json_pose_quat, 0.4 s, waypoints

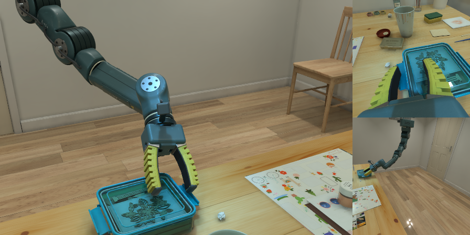R 504 387 55, 82 15 -55, 30 -94 18, 57. Base. Camera 1062 352 448, -91 6 -40, 7 100 0
{"arm": {"position": [0.504, 0.387, 0.055], "rotation": [0.008, 0.862, 0.177, 0.475], "gripper": 0.057}, "base": [0.000, 0.000, 0.000]}

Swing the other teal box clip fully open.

{"arm": {"position": [0.487, 0.376, 0.096], "rotation": [0.010, 0.864, 0.177, 0.472], "gripper": 0.075}}
